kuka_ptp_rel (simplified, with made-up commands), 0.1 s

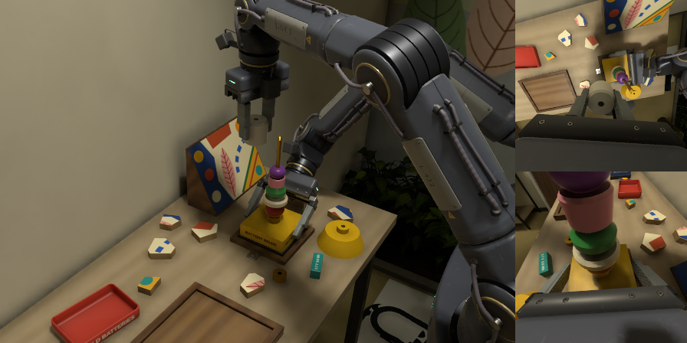R joints -15 66 -29 84 -103 -66 38, 541 -13 842, 3 83 -56, 100 -3 0, 110. L joints -24 46 3 55 -20 88 7, 562 45 1091, 0 0 -100, -35 -94 0, 43. Torso joints 518. Base. Camera 132 832 1566, 40 -74 -54, -87 -49 4

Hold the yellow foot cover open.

R: PTP_REL {A1 0.26, A2 0.32, A3 0.06, A4 -0.65, A5 -0.40, A6 -0.69, A7 0.29}
R: GRIP(70.0)
L: PTP_REL {A1 2.10, A2 -0.13, A3 -0.29, A4 0.99, A5 -0.12, A6 -1.55, A7 -1.89}
L: GRIP(33.4)
